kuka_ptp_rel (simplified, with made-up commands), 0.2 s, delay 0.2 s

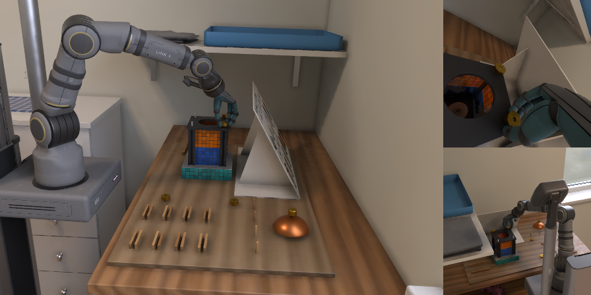R joints 30 20 54 98 -2 36 -23, 507 185 996, -1 -1 -100, 74 67 -1, 19, tips 12 24 104, 20 54 105, 5 55 105. Torso joints 495. Base. Camera 579 -1007 1344, -6 94 -34, 100 8 3

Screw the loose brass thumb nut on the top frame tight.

PTP_REL {A1 -12.97, A2 1.25, A3 -7.76, A4 -2.46, A5 -17.57, A6 10.39, A7 35.18}
GRIP(3.6)
SET_thumb({thumb_x 0.9, thumb_y 1.5, thumb_z -0.9})
